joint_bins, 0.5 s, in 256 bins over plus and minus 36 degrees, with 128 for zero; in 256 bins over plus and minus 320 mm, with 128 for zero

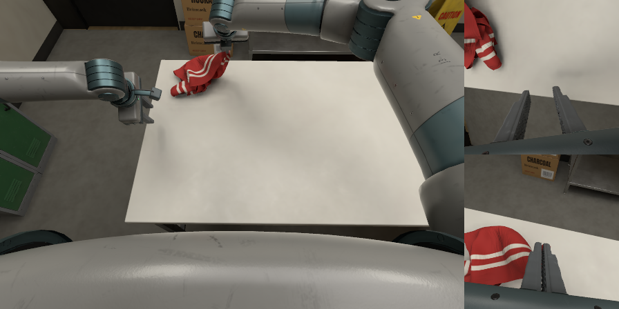R joints 84 9 -100 74 -127 64 -106, 811 27 946, 57 4 -82, 6 -100 0, 3. L joints 79 54 -103 124 49 -72 -5, 566 276 891, 37 3 -93, -92 -9 -38, 40. Torso joints 768. Base. Head 0 63. Camera 120 2 1473, 45 0 -89, 0 -100 0

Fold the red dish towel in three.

150 137 137 181 123 164 160 11 128 128 128 128 128 128 128 80 128 128 128 128 128 128
